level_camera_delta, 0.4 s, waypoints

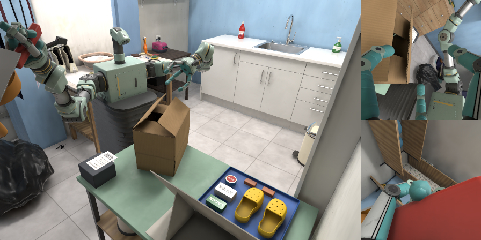R -400 83 564, 6 -73 -68, -87 -37 32, 24, tips 0 1 137, -17 -12 96, 33 -20 85. L -36 394 1049, -70 46 -55, -36 -89 -29, 100, tips 0 58 146, 50 -29 147, -51 -29 147. Base. Camera 1544, 1 50 87, 100 -1 0

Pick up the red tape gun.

R576587456551468496485t500508496i528528426m448522435 L500500500500499499501t500500500i500500500m500500500 B500500500
